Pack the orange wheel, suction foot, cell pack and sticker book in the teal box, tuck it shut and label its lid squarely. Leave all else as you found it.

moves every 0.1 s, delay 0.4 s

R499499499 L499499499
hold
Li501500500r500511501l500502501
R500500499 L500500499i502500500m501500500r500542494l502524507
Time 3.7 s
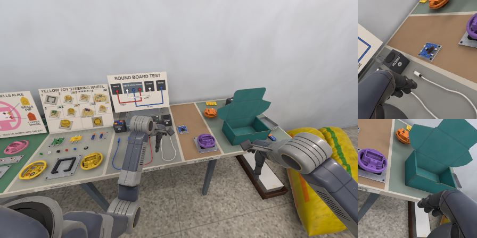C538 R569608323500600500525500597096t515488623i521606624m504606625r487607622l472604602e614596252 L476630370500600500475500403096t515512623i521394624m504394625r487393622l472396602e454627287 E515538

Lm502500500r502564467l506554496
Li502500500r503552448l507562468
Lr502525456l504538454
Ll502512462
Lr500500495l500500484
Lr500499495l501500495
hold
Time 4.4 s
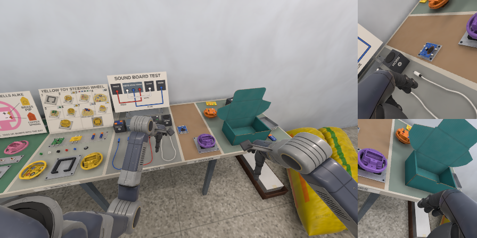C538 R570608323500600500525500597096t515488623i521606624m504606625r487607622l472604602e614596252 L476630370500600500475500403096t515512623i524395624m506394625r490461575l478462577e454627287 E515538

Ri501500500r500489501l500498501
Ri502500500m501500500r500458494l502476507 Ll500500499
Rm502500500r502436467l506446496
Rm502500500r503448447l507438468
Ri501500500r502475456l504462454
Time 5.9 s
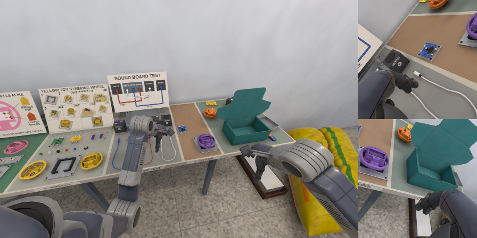C538 R567612317499600501525499597082t515497624i524592625m506597625r490540567l479539559e613602245 L476630370500600500475500403096t515512623i524395624m506394625r490460566l479461560e454627286 E515538

R497504492t500501500i501500500m500498500
Ri500501500
hold
hold
hold
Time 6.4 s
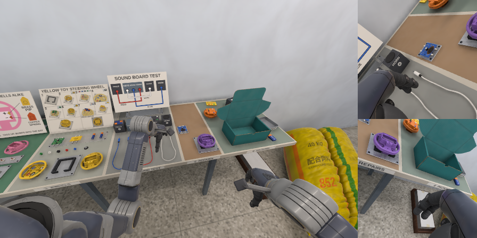C538 R562620302500600500528500596066t515507624i524587625m506590625r490540566l479539559e611608236 L476630370500600500475500403096t515512623i524395624m506394625r490460566l479461560e454627287 E515538

hold
R499499498
hold
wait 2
L501497500
L504490503502501498500
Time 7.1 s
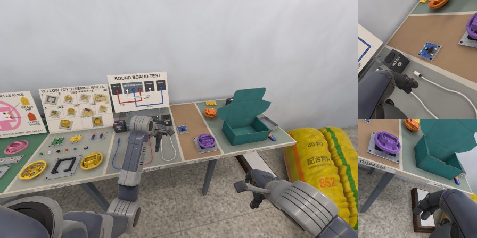C538 R562620301500600500528500596068t515506624i524588625m506588625r490540566l479539559e611608237 L476630370500600500475500403096t515512623i524395624m506394625r490460566l479461560e454627287 E515538

L510478507504503496500e493493513
L516466509506505495500e487487522
L519457510506507494500e483482527
L520452508506508494500e478477531
L518452503506509496500e473473531
L514457498504509499500e468469528
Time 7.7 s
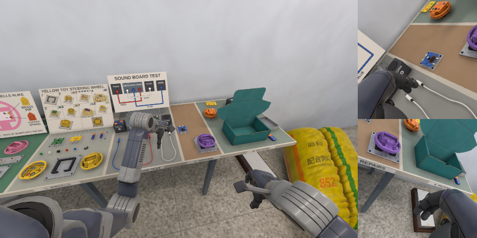C538 R562620301500600500528500596068t515506624i524588625m506588625r490540566l479539559e611608237 L481621373505600505471506405096t515512623i524395624m506394625r490460566l479461560e451624292 E515538

L508466494501508501500e466466525
L502477491499507503500e465466519
L498486490497505504500e468469513
L495492491496503504500e473473509
L493497492496501503500e479479505
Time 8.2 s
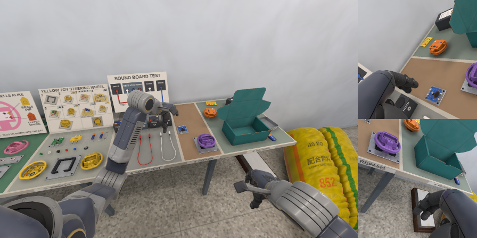C538 R562620301500600500528500596068t515506624i524588625m506588625r490540566l479539559e611608236 L490597374510599512455515412096t515512623i524395624m506394625r490460566l479461560e436608308 E515538

L495499495498500502500e487487502
L498499497
hold
hold
hold
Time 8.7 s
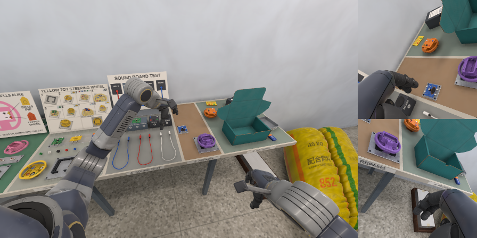C538 R562620301500600500528500596068t515506624i524588625m506588625r490540566l479539559e611608237 L487594371503600506451507413096t515512623i524395624m506394625r490460566l479461560e423595312 E515538

hold
hold
L499499498
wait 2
L500499499
B501498501
B505493504
B509487507
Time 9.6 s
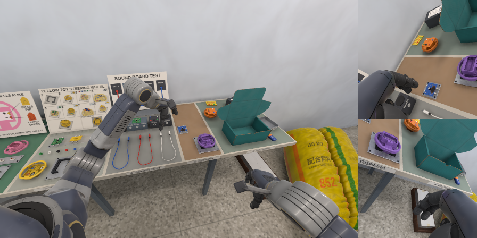C538 R562620301500600500528500596068t515506624i524588625m506588625r490540566l479539559e611608237 L487594370504600506451507413096t515512623i524395624m506394625r490460566l479461560e422595312 E515538

B513481509
B516476512
B520471515
B524466517
B527461520
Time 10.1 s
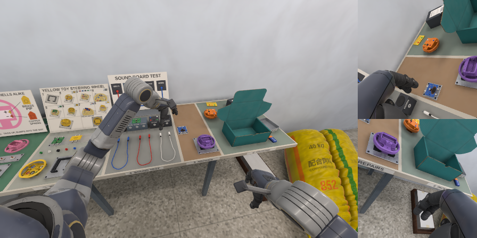C538 R563620302500600500528500596068t515506624i524588625m506588625r490540566l479539559e612608237 L488594371504600506451507413096t515512623i524395624m506394625r490460566l479461560e424595313 E515538

B530457522
B532454524
B534451525
B537448527
B539446528
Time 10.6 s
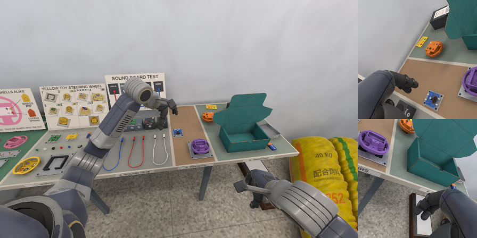C538 R563620302500600500528500596068t515506624i524588625m506588625r490540566l479539559e611608237 L487594370504600506451507413096t515512623i524395624m506394625r490460566l479461560e423595313 E515538

B540444529
B540443529
B541443530
B541443530
B540443529
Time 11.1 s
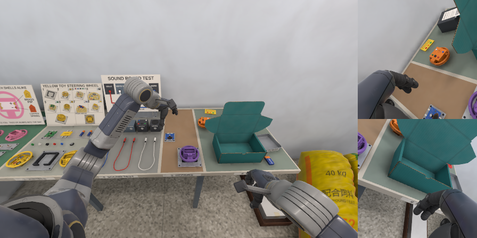C538 R562620302500600500528500596068t515506624i524588625m506588625r490540566l479539559e611608237 L487594370504600506451507413096t515512623i524395624m506394625r490460566l479461560e423595312 E515538

B539444529
B538446528
B536448527
B534451525
B532455523
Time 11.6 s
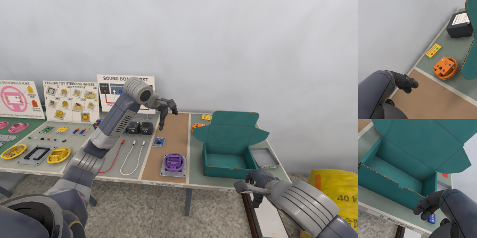C538 R562620301500600500528500596068t515506624i524588625m506588625r490540566l479539559e610608237 L487594370504600506451507413096t515512623i524395624m506394625r490460566l479461560e422595312 E515538

B530459521
B527462520
B523466517
B519472514
B516477512
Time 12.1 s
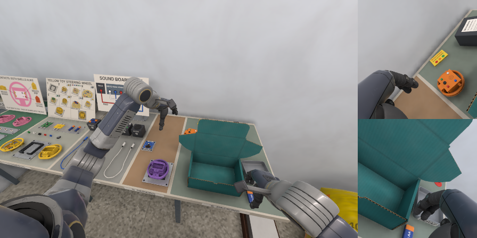C538 R562620301500600500528500596068t515506624i524588625m506588625r490540566l479539559e610608237 L487594370504600506451507413096t515512623i524395624m506394625r490460566l479461560e422595312 E515538

L497499498500500500500 B512482510
B508488506
B504494503
hold
hold
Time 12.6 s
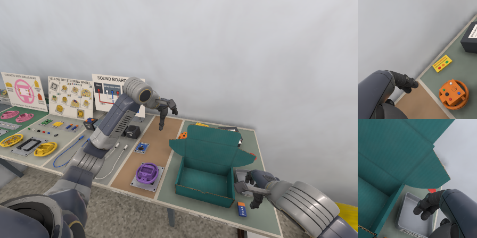C538 R562620301500600500528500596068t515506624i524588625m506588625r490540566l479539559e609608236 L487594370503600506451507413096t515512623i524395624m506394625r490460566l479461560e421595312 E515538

hold
L500500500
hold
hold
hold
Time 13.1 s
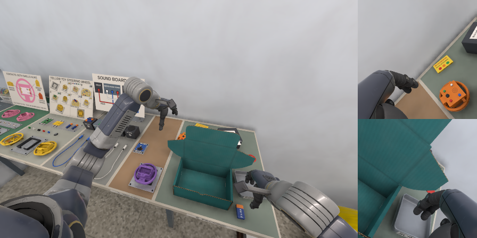C538 R562620301500600500528500596068t515506624i524588625m506588625r490540566l479539559e611608237 L487594370503600506451507413096t515512623i524395624m506394625r490460566l479461560e423595312 E515538

hold
E492508
E473529
E452552
E443562
E454550
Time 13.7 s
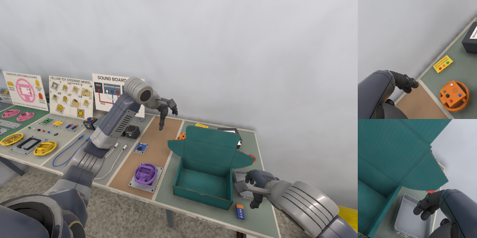C538 R562620301500600500528500596068t515506624i524588625m506588625r490540566l479539559e611608237 L487594370503600506451507413096t515512623i524395624m506394625r490460566l479461560e422595312 E514538

hold
hold
hold
hold
hold
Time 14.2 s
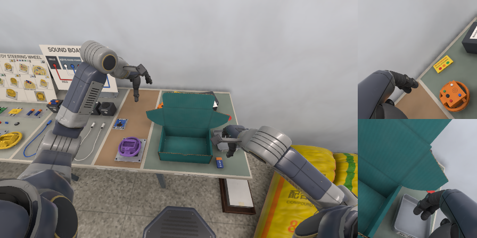C553 R543614318500600500504500600068t515506624i524588625m506588625r490540566l479539559e605602267 L453588367502600507473507404096t515512623i524395624m506394625r490460566l479461560e404590295 E501553

hold
R501515496500496499500t500502500i500498500m500498500
R501531493501493498500t500504500
R501537493501493498500t500512500i500494500m500494499r500501498l500501498e506505463
R501538494500495498500t500504500i500498500m500498500r500501500l500501500e508499470
R500535496t500498500m501500500r500500501l500500501
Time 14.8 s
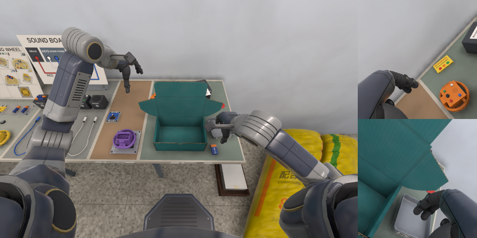C554 R542619318501600500499500600066t515506624i524588625m506587625r490540566l479539559e605603265 L452588367502600507475507404096t515512623i524395624m506394625r490460566l479461560e404589294 E500554

R500528498500499500500t500494500i500502500
R500515499m500501500
R500504499
hold
hold
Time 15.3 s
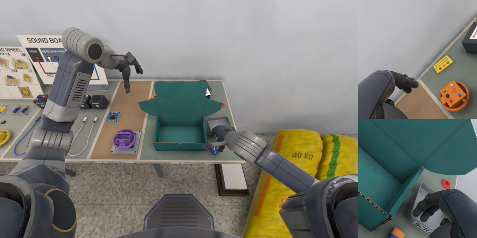C554 R542637316504600500492500600061t515509624i524585625m507585625r490540566l479539560e608604250 L452588367502600507475507404096t515512623i524395624m506394625r490460566l479461560e404589294 E500554

R500511499
R500523500
R501525500
R500522500
R500517499
R500512499
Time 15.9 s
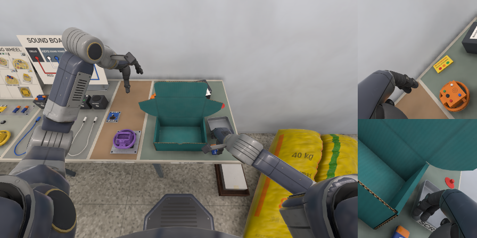C554 R542643317504600500492500600063t515508624i524586625m506585625r490540566l479539560e608604248 L452588367502600507475507404096t515512623i524395624m506394625r490460566l479461560e404589294 E500554

R500506499
R500502499
hold
hold
Rt500509500i500492500m500492500
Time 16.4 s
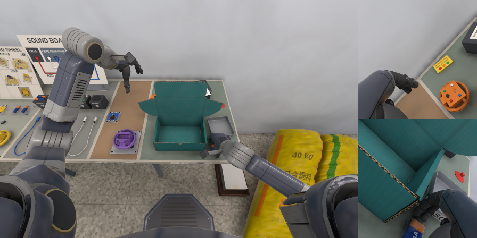C554 R542651317504600500492500600063t515508624i524586625m506585625r490540566l479539560e608605245 L452588367502600507475507404096t515512623i524395624m506394625r490460566l479461560e404589294 E500554

Rt500503500i500499500m500499500
Rt500507500i500496500m500497500r500500498l500500499
Rt501511499i500494500m500496499r500500497l501500497
Rt501512499m500494499
Rt501510499i500493500m500494499r500500497l501501497
Rt500509499i500493499m500493499r500500497l501500497
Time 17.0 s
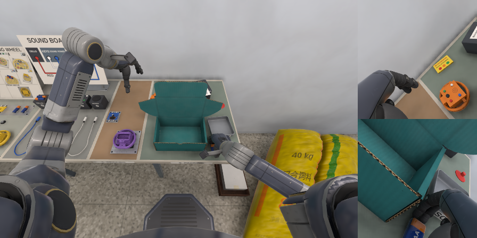C554 R542651317503600500493500600055t515513624i523583625m506582625r490540566l479539559e608605245 L452588367502600507475507404096t515512623i524395624m506394625r490460566l479461560e404589294 E500554

Rr500500497
Rt500510498i499493499m500493499r500500497l500500498
R500493499r500500497l500500498
R500481499
R501473499500496500500t500512499i500495500m500495499r500501498l500501498
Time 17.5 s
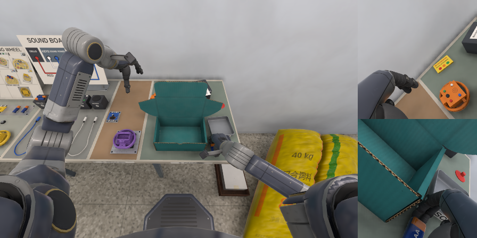C554 R542651317503600500493500600048t515517624i524579625m506579625r490540561l479539555e608605245 L452588367502600507475507404096t515512623i524395624m506394625r490460566l479461560e404589294 E500554

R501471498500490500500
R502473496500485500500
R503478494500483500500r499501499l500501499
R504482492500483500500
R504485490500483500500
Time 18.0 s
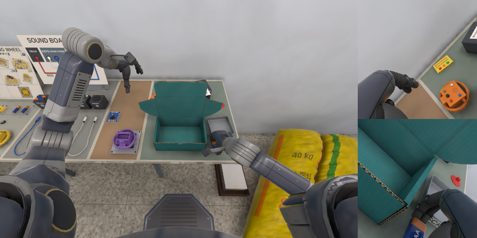C554 R543641317503600500485500599048t515516624i524579625m506579625r490540558l479540552e611601248 L452588367502600507475507404096t515512623i524395624m506394625r490460566l479461560e404589294 E500554

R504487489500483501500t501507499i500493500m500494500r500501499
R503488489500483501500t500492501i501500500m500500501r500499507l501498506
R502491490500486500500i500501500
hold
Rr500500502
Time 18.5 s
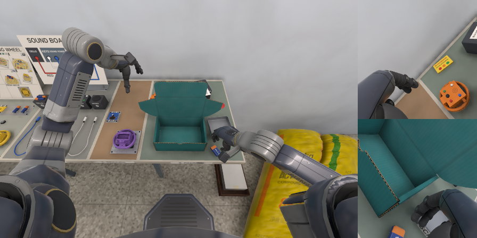C554 R544632312503600501454500589030t515528623i523573625m506573624r490541557l478541551e621585244 L452588367502600507475507404096t515512623i524395624m506394625r490460566l479461560e404589294 E500554

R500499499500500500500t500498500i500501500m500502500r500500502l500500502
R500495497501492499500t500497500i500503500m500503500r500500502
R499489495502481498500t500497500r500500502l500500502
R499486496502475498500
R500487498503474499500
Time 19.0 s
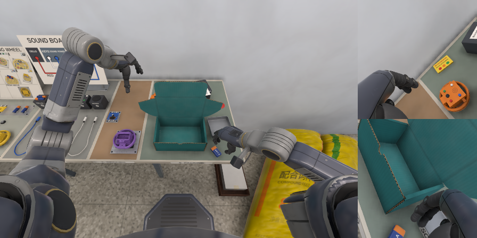C554 R545629310503600502443500582040t515519624i524574625m506574625r490540564l479539558e623578243 L452588367502600507475507404096t515512623i524395624m506394625r490460566l479461560e404589294 E500554

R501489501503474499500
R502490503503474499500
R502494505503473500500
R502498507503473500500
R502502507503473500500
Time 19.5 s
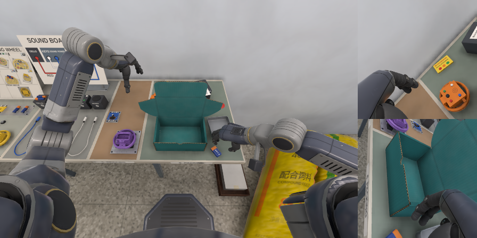C554 R545622310504600509411500546045t515517624i524577625m506577625r490540566l479539559e627561246 L452588367502600507475507404096t515512623i524395624m506394625r490460566l479461560e404589294 E500554

R502506506504473500500
R500510504504474500500
R499512501504474500500e495512519
R499515497504474500500e495510517
R498517495505474500500e494511516
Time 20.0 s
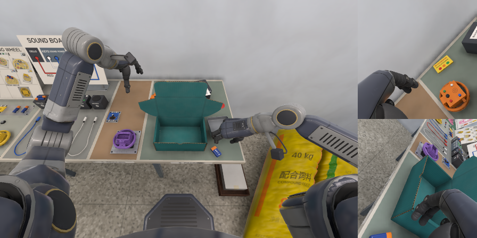C554 R546623314499599515400498501046t515517624i524577625m506577625r490540566l479539559e626566253 L452588367502600507475507404096t515512623i524395624m506394625r490460566l479461560e404589294 E500554

R498521496504478500500e494513514
R499527497503484500500e494514511
R500520498502491500500
R500508499
R500501499500499500500
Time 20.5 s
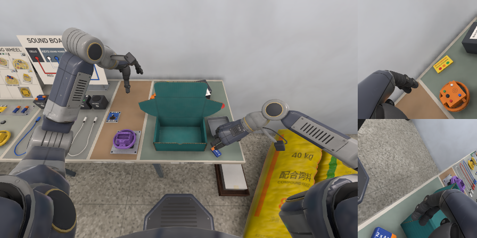C554 R545632313489597520411500455046t515517624i524577625m506577625r490540566l479539559e623573261 L452588367502600507475507404096t515512623i524395624m506394625r490460566l479461560e404589294 E500554

hold
hold
R499507500
R499519500
R499524500
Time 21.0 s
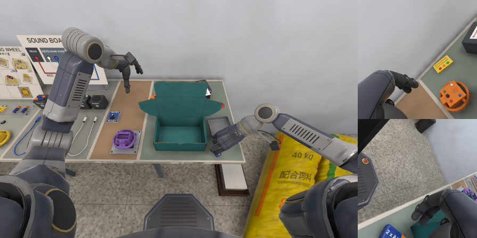C554 R545637313487597521415500447046t515517624i524577625m506577625r490540566l479539559e621576262 L452588367502600507475507404096t515512623i524395624m506394625r490460566l479461560e404589294 E500554

R499523500500499500500e495510504
R499519499e496507504
R499514499
R500508499
R500502499
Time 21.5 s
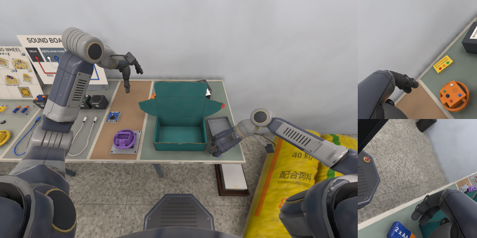C554 R545648313487597520416500446046t515517624i524577625m506577625r490540566l479539559e620581263 L452588367502600507475507404096t515512623i524395624m506394625r490460566l479461560e404589294 E500554

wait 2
Rt500507500i500495500m500495500
Rt500513500i500489500m500488500
Ri500489500
Rt500504500i500490500m500495500
Rt500498500i500495500m500501500
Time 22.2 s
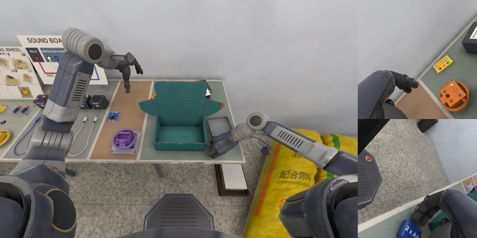C554 R545651313487597520416500446045t515517624i523577625m506577625r490540566l479539559e619582263 L452588367502600507475507404096t515512623i524395624m506394625r490460566l479461560e404589294 E500554

Rt500504499i500499500m500498499
R501501500t501510498i500499499m500496499r500500498l500500498
Rt501514497i500497499m500494498r500500497l501500497
Rt501512497
Ri499494499m500493498r500500497l501501497
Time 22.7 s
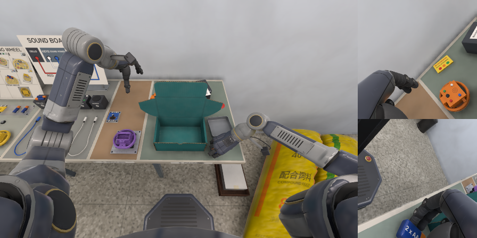C554 R545651313487597520416499446029t515524625i523567626m506568625r490540566l479539559e619582263 L452588367502600507475507404096t515512623i524395624m506394625r490460566l479461560e404589294 E500554

Rr500500497
Rl500500498
Rr500500497l500500498
R501497500
R501484500i500495499r500501497l500501498
R499470500500502500500
